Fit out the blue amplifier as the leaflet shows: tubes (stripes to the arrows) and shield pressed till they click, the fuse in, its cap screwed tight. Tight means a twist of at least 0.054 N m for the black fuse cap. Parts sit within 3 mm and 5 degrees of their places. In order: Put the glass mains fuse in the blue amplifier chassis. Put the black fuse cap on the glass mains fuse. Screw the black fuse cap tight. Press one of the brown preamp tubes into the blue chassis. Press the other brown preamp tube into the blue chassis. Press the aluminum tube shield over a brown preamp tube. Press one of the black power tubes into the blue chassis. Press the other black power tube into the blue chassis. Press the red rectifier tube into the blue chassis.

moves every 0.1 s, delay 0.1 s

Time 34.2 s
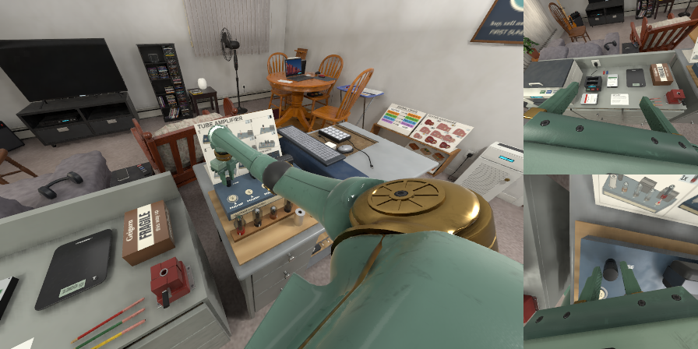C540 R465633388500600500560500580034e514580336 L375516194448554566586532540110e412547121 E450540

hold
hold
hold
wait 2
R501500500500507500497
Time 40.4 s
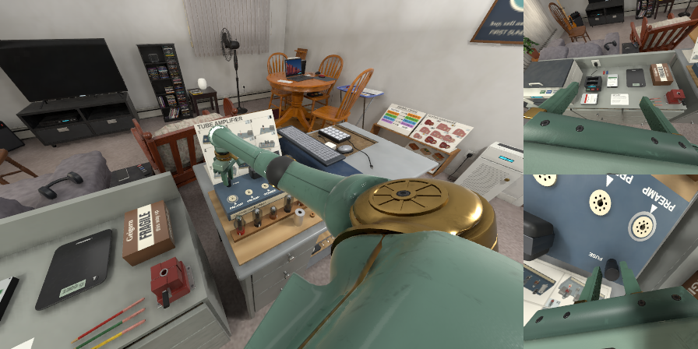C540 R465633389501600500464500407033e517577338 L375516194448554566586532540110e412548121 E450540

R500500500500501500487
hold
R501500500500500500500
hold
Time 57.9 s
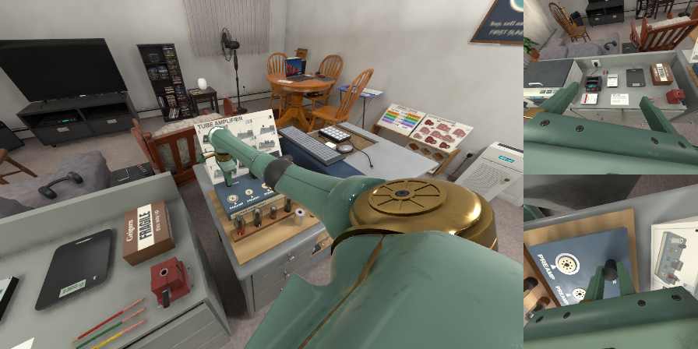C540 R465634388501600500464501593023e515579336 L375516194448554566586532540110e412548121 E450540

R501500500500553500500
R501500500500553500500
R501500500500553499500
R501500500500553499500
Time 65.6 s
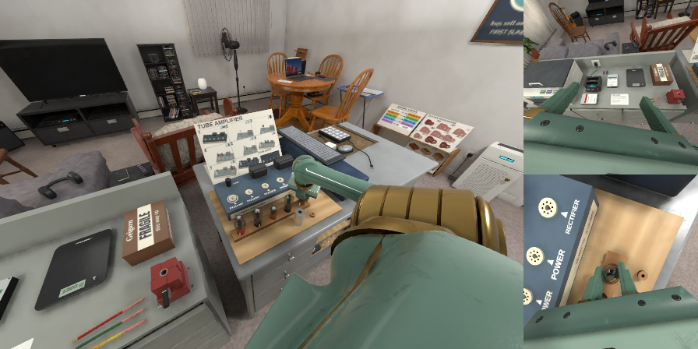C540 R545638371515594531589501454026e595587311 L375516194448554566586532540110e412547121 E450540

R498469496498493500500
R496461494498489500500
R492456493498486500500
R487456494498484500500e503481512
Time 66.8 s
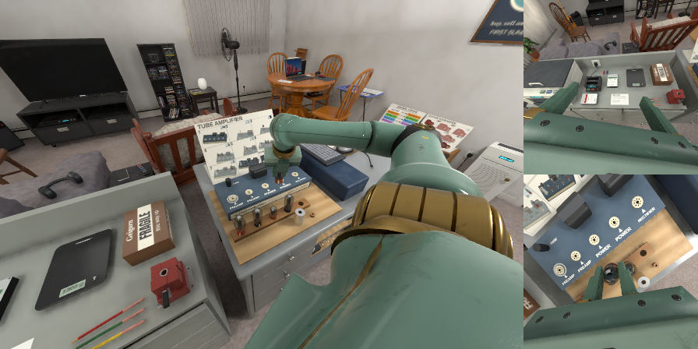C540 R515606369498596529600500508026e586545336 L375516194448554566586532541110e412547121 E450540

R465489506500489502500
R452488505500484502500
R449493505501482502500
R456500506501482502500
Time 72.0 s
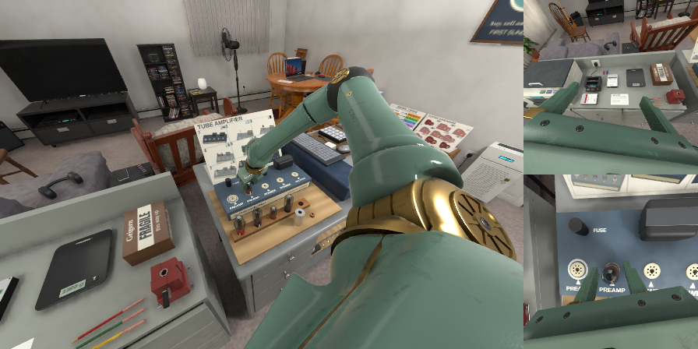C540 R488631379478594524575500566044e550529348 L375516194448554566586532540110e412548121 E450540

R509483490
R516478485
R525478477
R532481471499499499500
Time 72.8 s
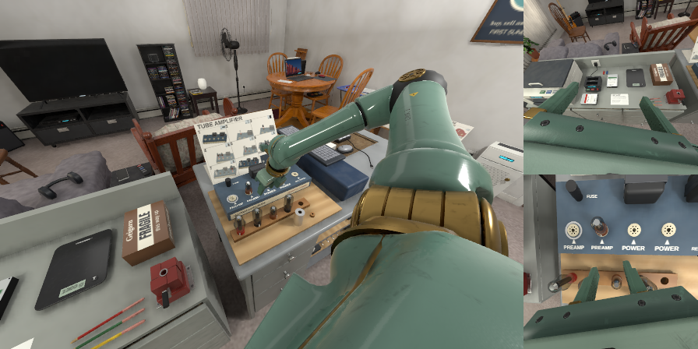C540 R507620360477594524573501568044e578529339 L375516194448554566586532540110e412547121 E450540

R525522476500499499500e508499495
R517524484
R509520492
R503513498
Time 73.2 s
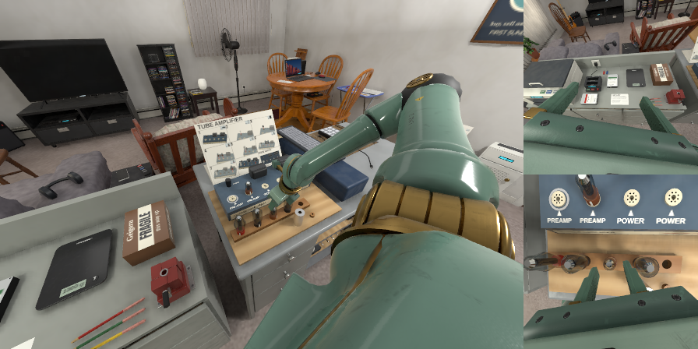C540 R516631352477594524573500569044e584532337 L375516194448554566586532540110e412548121 E450540

R500506500
hold
hold
hold
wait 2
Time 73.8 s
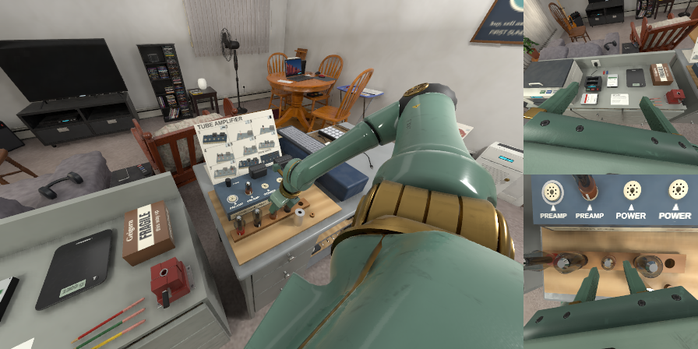C540 R516632352477595524573500569044e584534337 L375516194448554566586532540110e412548121 E450540

hold
R500499500
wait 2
R499502500
R497506501500500500497
R495512502
R494516503
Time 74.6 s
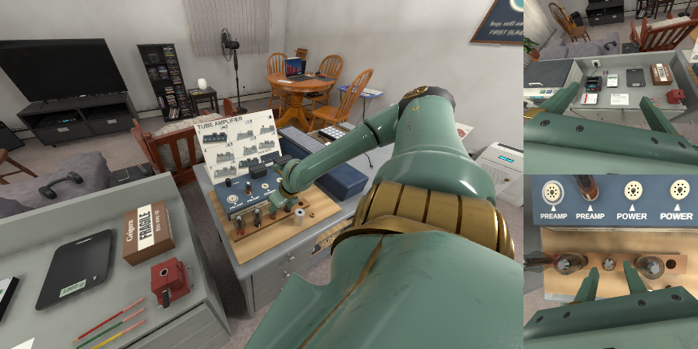C540 R515634352477595524573500569041e586540337 L375516194448554566586532540110e412548122 E450540

R495516503500499501500
R496514503
R498509503500500500500
R499505501
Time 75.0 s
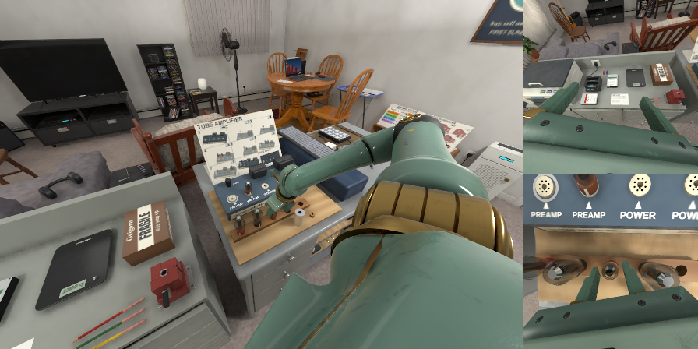C540 R513640353476594523572501569041e588550335 L375516194448554566586532540110e412548121 E450540

hold
R500501500
hold
R500500500500500500460
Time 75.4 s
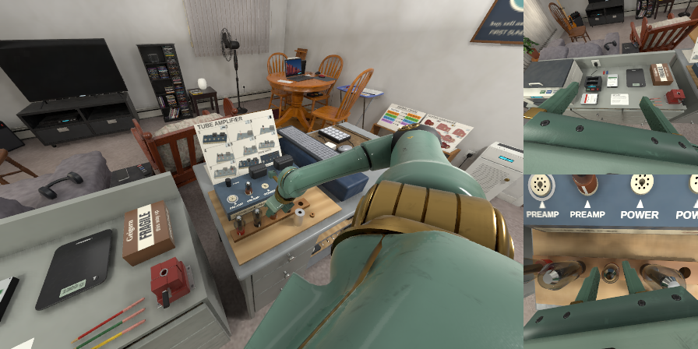C540 R513641354477594523572501569041e588554334 L375516194448554566586532540110e412548121 E450540

hold
hold
hold
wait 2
R500497500
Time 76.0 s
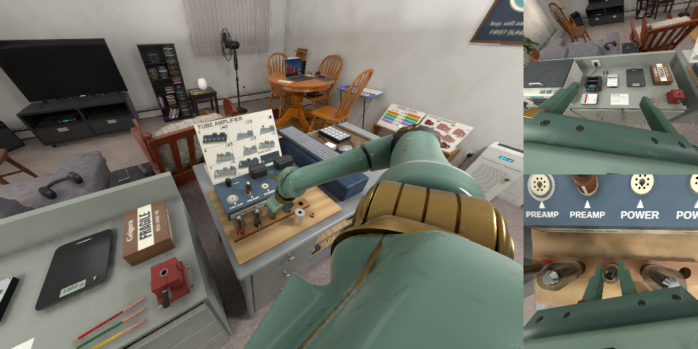C540 R513641354477594523572501569026e588554334 L375516194448554566586532540110e412548121 E450540

R500493500
R499485500500502500500
R497478501500504500500
R493468502499508500500
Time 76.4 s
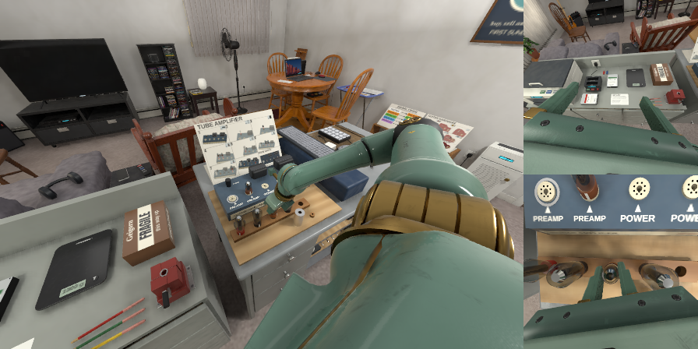C540 R512636354478594524574501567026e587548336 L375516194448554566586532541110e412548121 E450540

R489461504499512500500
R482463508499515499500e499534498
R475471510498517499500
R465482513498517500500
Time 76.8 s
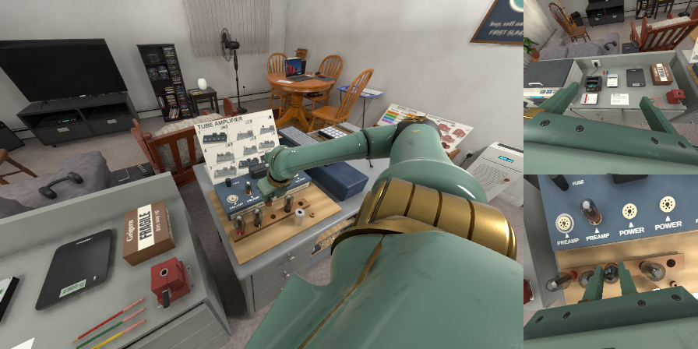C540 R505621357484595526586501550026e585559336 L375516194448554566586532540110e412548122 E450540

R456491516500517500500
R449496518501518500500
R447499518501518500500
R452504516501516500500
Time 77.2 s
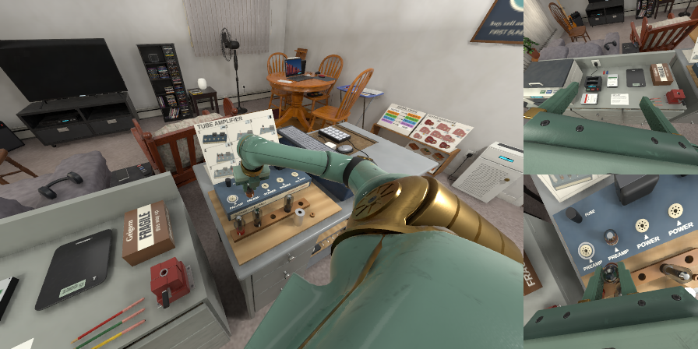C540 R488618363490595529596501529026e568577338 L375516194448554566586532541110e412548121 E450540

R460509514502514500500
R472514510502511500500
R483517506501508501500
R492514502501504501500
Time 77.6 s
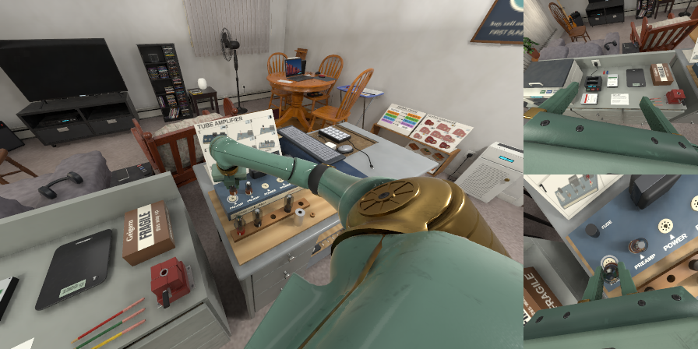C540 R473624369497595531600500510026e544585338 L375516194448554566586532541110e412548121 E450540

R497510500
R499505500
R500502500
hold
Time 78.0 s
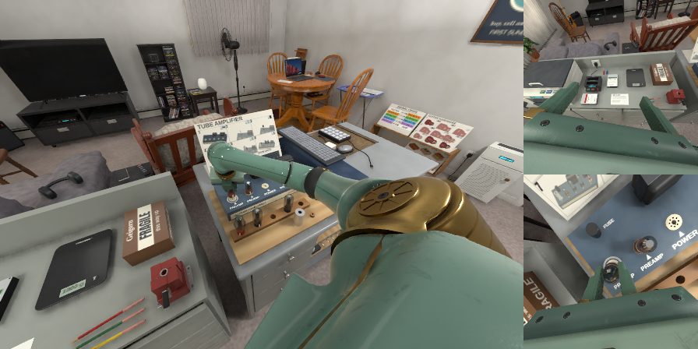C540 R472626369496595532600501509026e544587337 L375516194448554566586532540110e412548121 E450540

hold
hold
R501502501500502499500
R501504502501503499500
R500504501
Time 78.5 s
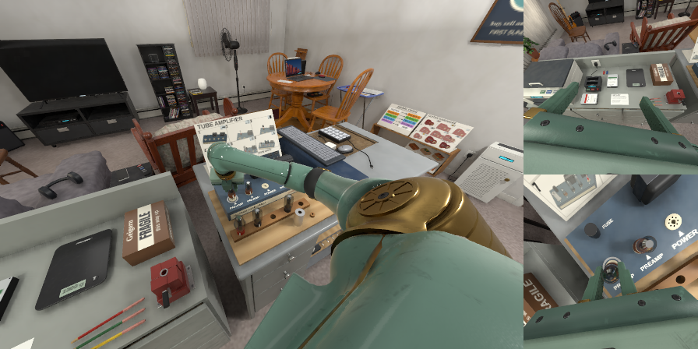C540 R472627370498595533600500506026e543587337 L375516194448554566586532540110e412548121 E450540

R500503500500501500500
R500503500
R500503500
R501503500
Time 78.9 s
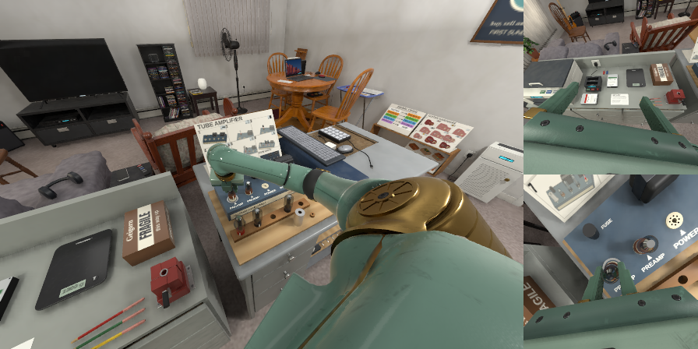C540 R472629370498595533600500505026e543588337 L375516194448554566586532540110e412548121 E450540

R501503500
hold
hold
R500500499
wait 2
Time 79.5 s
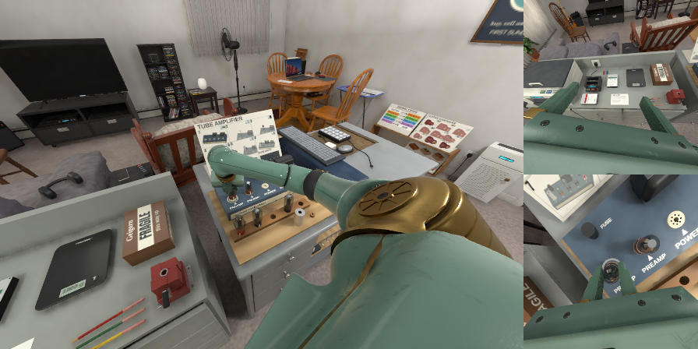C540 R472630370498595533600500506026e543588337 L375516194448554566586532540110e412548121 E450540

hold
R500503500
R500506500
R501508500
R501508500
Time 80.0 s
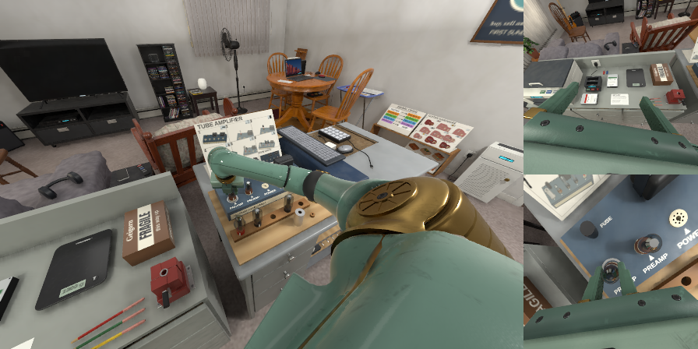C540 R472631370498594533600500506026e543589336 L375516194448554566586532541110e412548122 E450540

R501510500
R501512500
R500512500
hold
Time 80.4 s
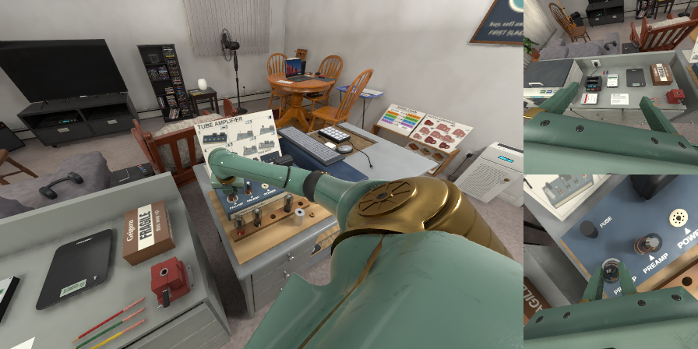C540 R471632371498594534600500505026e542589337 L375516194448554566586532541110e411548122 E450540

R501508500
R501504500
R501501500
R501498500
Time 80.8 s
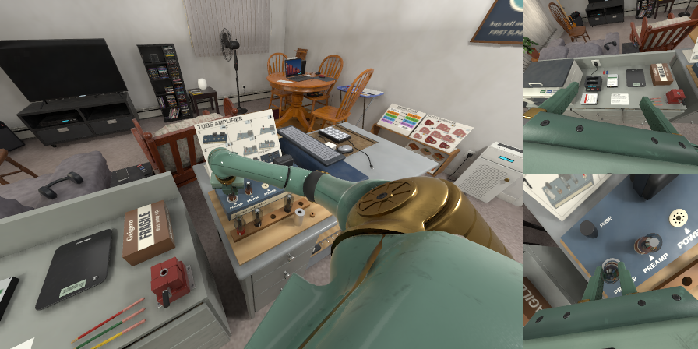C540 R472631370498594533600500505026e543589336 L375516194448554566586532540110e412548122 E450540

R500497500
hold
hold
R500497500499500500518
hold
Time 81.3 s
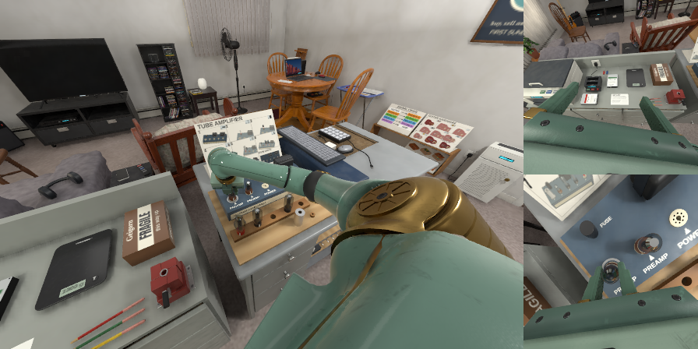C540 R472631370498594533600500506026e543588336 L375516194448554566586532540110e412547121 E450540

hold
hold
R501501500
hold
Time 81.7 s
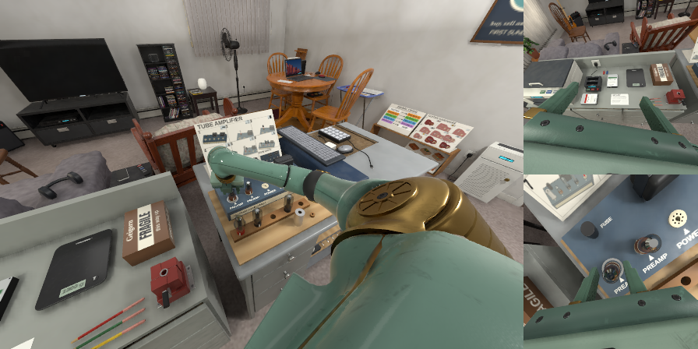C540 R472631370498595533600500506044e543588336 L375516194448554566586532540110e412548121 E450540

hold
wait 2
R500495498
R501489495
R502482489
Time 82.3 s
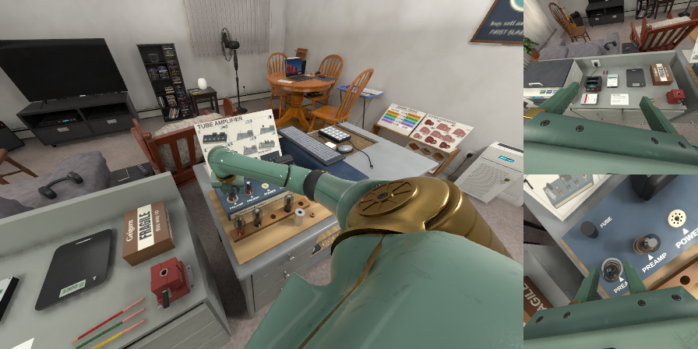C540 R472630369498595532600500505044e543588336 L375516194448554566586532540110e412548121 E450540

R506478483500500500503
R515479478e514494503
R525483475500500500506
R537491476
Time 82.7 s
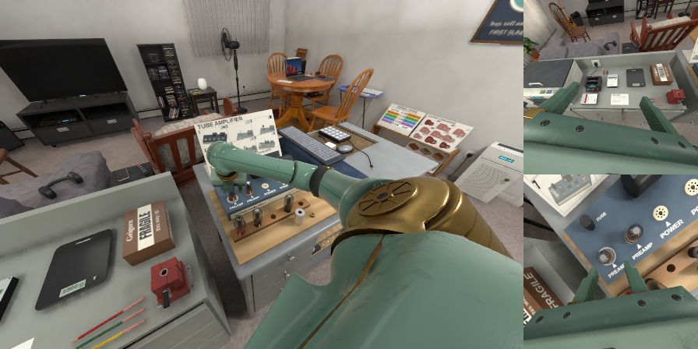C540 R476621362498594533600500506050e547586338 L375516194448554566586532540110e412548121 E450540

R546498477500500499503
R551503478
R553504479
R554504480500500500500e555461492
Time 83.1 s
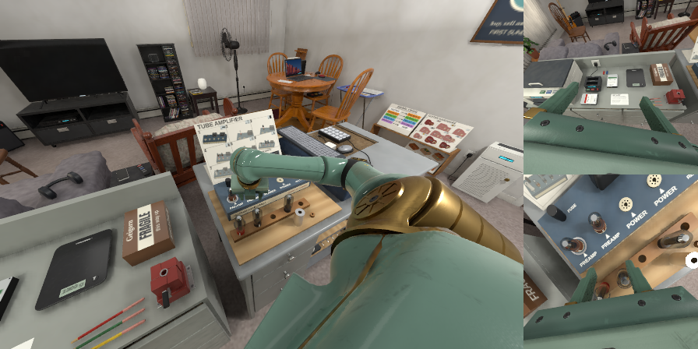C540 R498621351498594533600500506053e572575337 L375516194448554566586532540110e412548121 E450540

R554505482500500500503e551442493
R553507487500500499500
R552508492500499499500e515392500
R549511497
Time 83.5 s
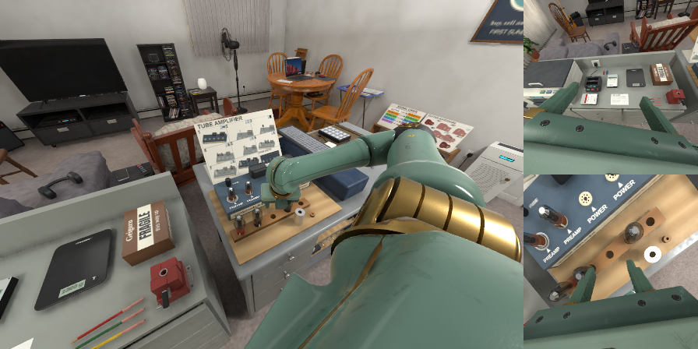C540 R518623346498594534600500506056e586554336 L375515194448554566586532540110e412547121 E450540

R547514501
R539517503499499500500
R528516505
R515513504
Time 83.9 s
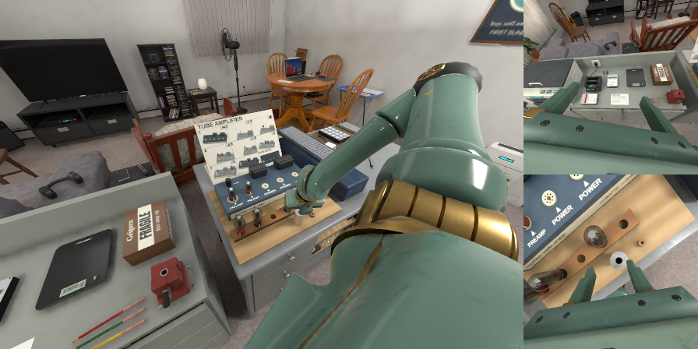C540 R537631346498594533600500507056e586524334 L375516194448554566586532540110e412548121 E450540

R505509503
R501505502
hold
hold
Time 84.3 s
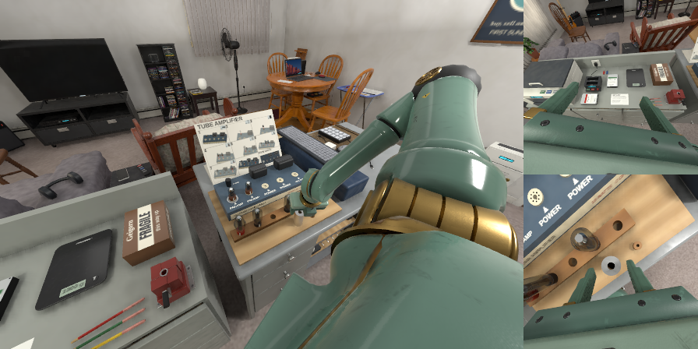C540 R538633347498594533600500507056e586526334 L375516194448554566586532540110e412548121 E450540

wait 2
R500503500500500500497
R501507501500500500495
R501512503
R501516505500501500500
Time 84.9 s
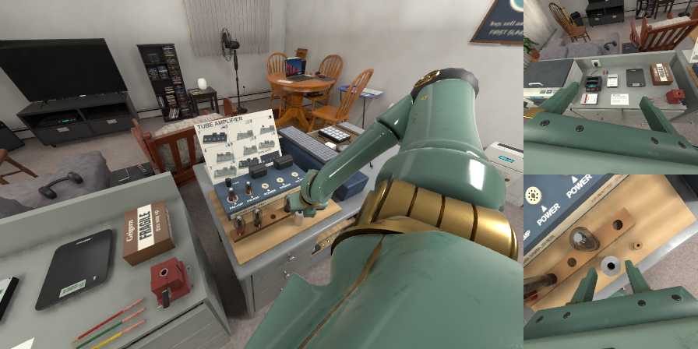C540 R538635348498594533600500507051e587528334 L375516194448554566586532540110e412548121 E450540

R500516505
R500514504
R500509503
R500505502
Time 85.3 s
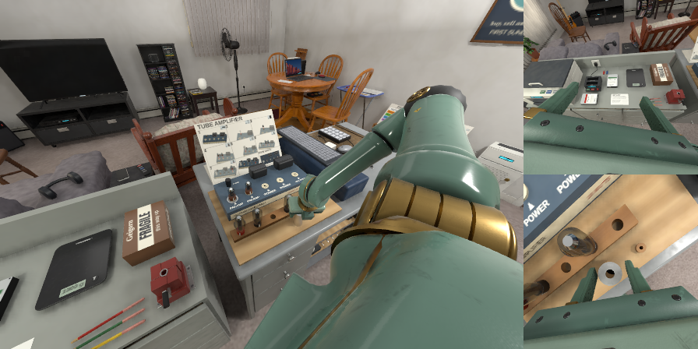C540 R538642350498594533600500506051e588536335 L375516194448554566586532540110e412548121 E450540

hold
hold
R500500500500500500460
R500500500500500500460
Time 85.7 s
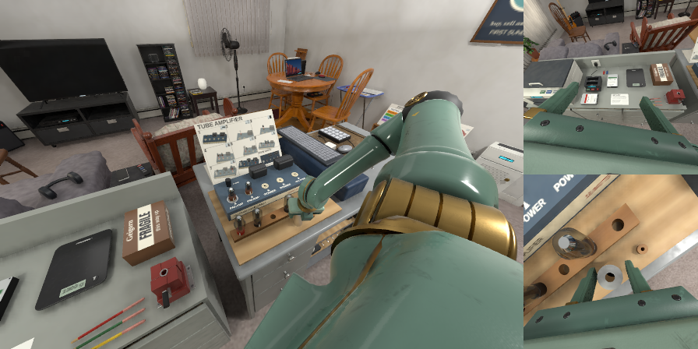C540 R538643350498594533600500506051e588537335 L375516194448554566586532540110e412548121 E450540

R500499500500500500460
R501499500500500500490
R501500500500500500490
R500500500500500500490
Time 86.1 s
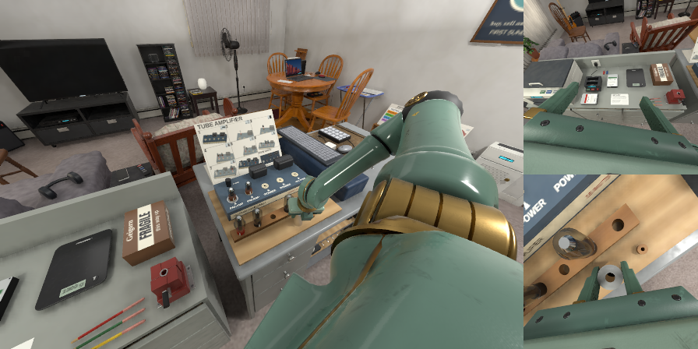C540 R538643350498594533600500506036e588537335 L375516194448554566586532540110e412548121 E450540

hold
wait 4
R499497500
R497492500500499500500
R490484500500497500500
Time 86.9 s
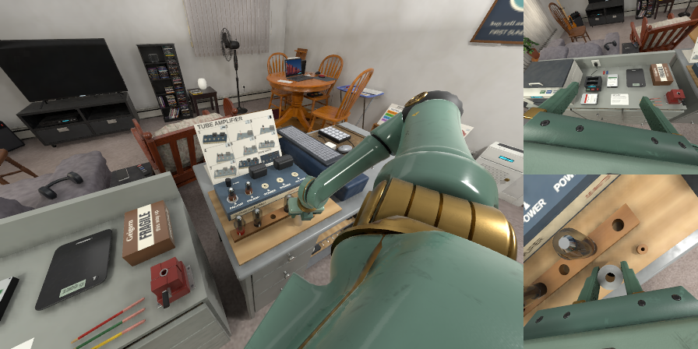C540 R538642350498594533600500506036e588536335 L375516194448554566586532540110e412548121 E450540

R482476500499495500500
R473468500499493500500
R466463500499491500500
R460462501499489500500
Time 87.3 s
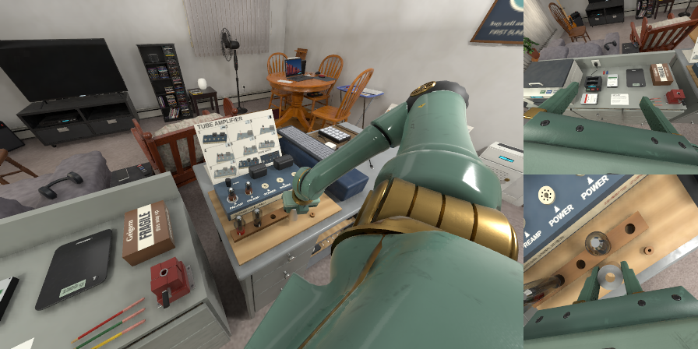C540 R531633350496595532599500513036e587532335 L375516194448554566586532541110e412548121 E450540

R457464502500489500500
R454467504500489500500
R454471507500490500500e492593502
R453475510500490501500e470591504
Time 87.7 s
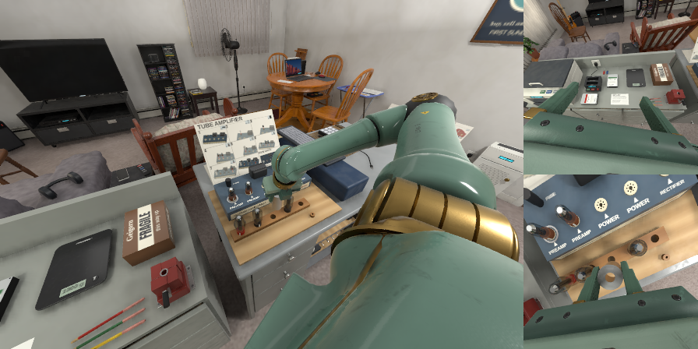C540 R511616352491595530595500531036e586554336 L375516194448554566586532540110e412548122 E450540

R448479511500489501500e451568509
R447484515501488500500e444546511
R449489520501488500500e445531509
R454498524501489501500e451525504
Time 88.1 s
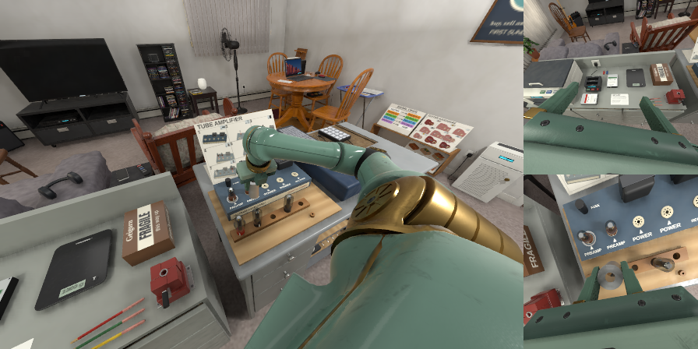C540 R492608356486595528590500544036e570573339 L375516194448554566586532541110e412547121 E450540

R460505526501491501500e457521500
R469510523502493501500
R478512517502495501500
R488512509
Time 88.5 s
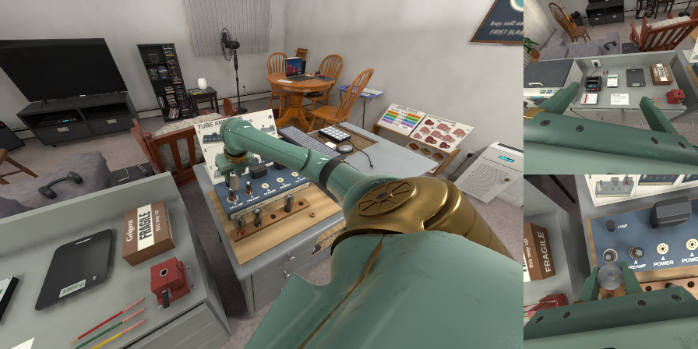C540 R474610367481595527582500557036e550583339 L375516194448554566586532541110e412548121 E450540

R496510504501499500500
hold
hold
hold
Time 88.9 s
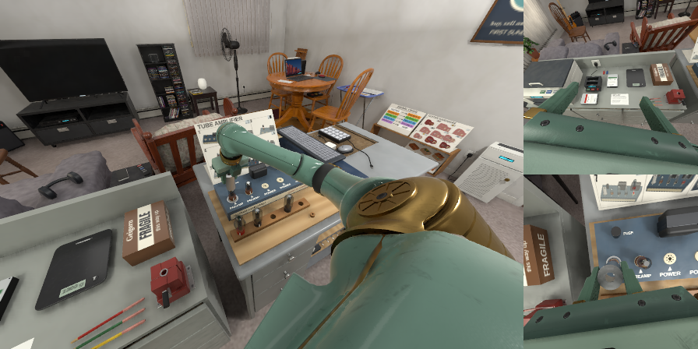C540 R471613369481594527581500559036e549584339 L375516194448554566586532540110e412548121 E450540

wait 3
R499504502
R498507503
R499508503
R500508501
